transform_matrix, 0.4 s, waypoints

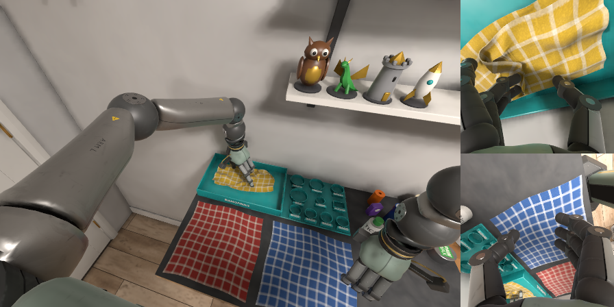R 372 -226 118, -2 0 -100, -93 37 2, 54, tips 0 -37 145, 23 35 147, 0 35 147, -23 35 147. L 674 161 25, 12 -8 -99, 46 89 -1, 48, tips 0 33 147, 23 -89 138, 0 -32 146, -23 -33 147. Base. Camera 132 25 650, 69 22 -69, 31 -95 0
right matrix: -0.369 -0.929 -0.025 0.372 -0.929 0.369 0.003 -0.226 0.006 0.024 -1.000 0.118; gripper: 0.054; thumb: 0.000 -0.037 0.145; index: 0.023 0.035 0.147; middle: 0.000 0.035 0.147; ring: -0.023 0.035 0.147
left matrix: -0.881 0.458 0.121 0.674 0.452 0.889 -0.076 0.161 -0.142 -0.012 -0.990 0.025; gripper: 0.048; thumb: 0.000 0.033 0.147; index: 0.023 -0.089 0.138; middle: 0.000 -0.032 0.146; ring: -0.023 -0.033 0.147
base: 0.000 0.000 0.000

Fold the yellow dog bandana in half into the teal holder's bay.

right matrix: -0.369 -0.929 -0.026 0.373 -0.929 0.369 0.004 -0.226 0.006 0.025 -1.000 0.118; gripper: 0.055; middle: 0.000 0.036 0.147
left matrix: -0.882 0.458 0.112 0.673 0.451 0.889 -0.079 0.160 -0.135 -0.019 -0.991 0.019; gripper: 0.050; thumb: 0.000 0.037 0.143; middle: 0.000 -0.033 0.146
